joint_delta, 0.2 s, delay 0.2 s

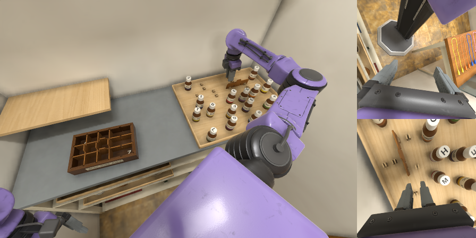R joints 107 94 70 75 -64 -110 -41, 367 -702 123, -9 -13 -99, -84 54 1, 22. L joints 167 0 10 139 22 -68 66, 239 200 165, -50 1 -86, -54 77 32, 94. Torso joints 736. Base. Head -44 55. Camera 102 -50 641, 41 -40 -82, -69 -72 0

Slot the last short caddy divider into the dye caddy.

R457410439224526643182500 B500500500
